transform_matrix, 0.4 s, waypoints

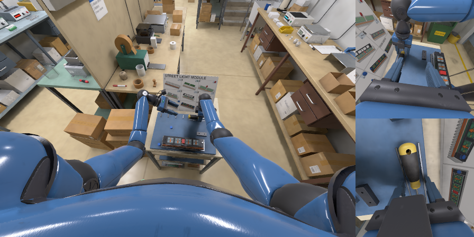R 638 -121 34, 0 0 -100, 100 -1 0, 54. L 570 62 209, 0 -87 -50, -100 0 -1, 59. Base. Camera 99 7 845, 53 5 -84, 9 -100 0
right matrix: 0.007 1.000 0.002 0.638 1.000 -0.007 0.000 -0.121 0.000 0.002 -1.000 0.034; gripper: 0.054
left matrix: -0.007 -1.000 0.005 0.570 -0.501 -0.001 -0.865 0.062 0.865 -0.009 -0.501 0.209; gripper: 0.059
base: 0.000 0.000 0.000

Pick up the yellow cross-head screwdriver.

right matrix: 0.015 1.000 0.002 0.638 1.000 -0.015 0.000 -0.121 0.000 0.002 -1.000 0.035; gripper: 0.014
left matrix: -0.007 -1.000 0.005 0.570 -0.501 0.000 -0.865 0.062 0.865 -0.009 -0.501 0.209
